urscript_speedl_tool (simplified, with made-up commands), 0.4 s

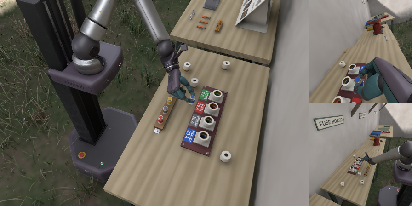R 155 737 595, 72 59 -37, -46 0 -89, 8, tips 15 31 124, 16 63 125, 7 45 62, -10 42 56, -22 41 51. Base. Camera 848, 0 79 61, 100 0 0

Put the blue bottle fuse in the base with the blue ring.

speedl(in_tool([0.063, 0.127, 0.094, 0.16, -0.02, -0.11]), a=5)
rq_move(255)
set_thumb([0.003, 0.001, 0.001])
set_index([0.000, 0.000, 0.000])
set_middle([0.000, 0.000, 0.000])
set_ring([0.000, 0.000, 0.000])
set_little([-0.001, 0.003, 0.000])
set_base([0.000, 0.000, 0.000])
